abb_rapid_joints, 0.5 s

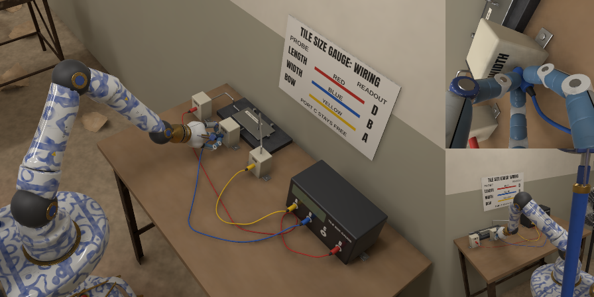R joints -35 42 -34 115 -8 -28 -149, 679 47 55, 83 -3 -55, -55 2 -83, 6, tips 0 -7 143, 14 5 146, -11 4 146. Torso joints 497. Base. Camera 25 -820 1166, 42 53 -73, 80 -61 1
MoveAbsJ [-35.0,42.5,-33.7,115.4,-7.9,-28.1,-148.6], vmax, fine, tool0;
g_MoveTo 6.3;
Set_thumb [0.0,-7.0,143.0];
Set_index [13.5,5.2,145.7];
Set_middle [-11.2,4.2,145.7];
Set_torso [496.7];
Set_base [0.0,0.0,0.0];

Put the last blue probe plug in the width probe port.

MoveAbsJ [-35.0,42.7,-33.7,115.3,-7.8,-28.3,-148.5], vmax, fine, tool0;
g_MoveTo 15.4;
Set_thumb [0.0,-11.9,142.9];
Set_index [18.2,7.5,145.7];
Set_middle [-15.5,6.3,145.5];
